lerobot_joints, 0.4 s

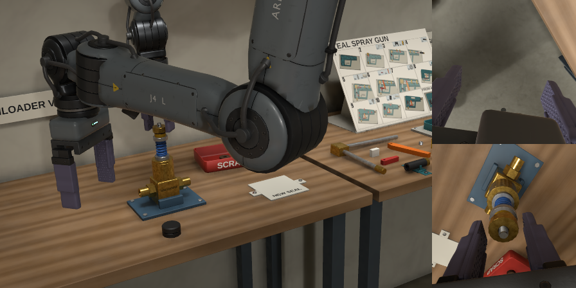R joints 75 38 -112 75 -60 -6 -139, 508 -308 1048, 0 -5 -100, 100 -5 0, 43. L joints 6 -3 -20 95 -4 -102 24, 440 90 1072, 0 0 -100, 0 -100 0, 94. Torso joints 729. Base. Camera -50 794 1421, 34 -88 -33, -94 -34 -5
{"right_j1.pos": 75.1, "right_j2.pos": 37.8, "right_j3.pos": -111.5, "right_j4.pos": 75.1, "right_j5.pos": -59.5, "right_j6.pos": -6.2, "right_j7.pos": -138.6, "right_grip.pos": 45, "left_j1.pos": 5.8, "left_j2.pos": -3.0, "left_j3.pos": -19.8, "left_j4.pos": 95.1, "left_j5.pos": -4.2, "left_j6.pos": -101.5, "left_j7.pos": 24.1, "left_grip.pos": 100, "t1.pos": 729.3, "forward.pos": 0.0, "left.pos": 0.0, "turn_left.pos": 0.0}

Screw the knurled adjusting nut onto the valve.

{"right_j1.pos": 75.6, "right_j2.pos": 37.9, "right_j3.pos": -112.2, "right_j4.pos": 75.4, "right_j5.pos": -58.9, "right_j6.pos": -6.1, "right_j7.pos": -141.9, "right_grip.pos": 0, "left_j1.pos": 5.8, "left_j2.pos": -3.0, "left_j3.pos": -19.8, "left_j4.pos": 95.0, "left_j5.pos": -4.2, "left_j6.pos": -101.5, "left_j7.pos": 24.1, "left_grip.pos": 100, "t1.pos": 729.3, "forward.pos": 0.0, "left.pos": 0.0, "turn_left.pos": 0.0}
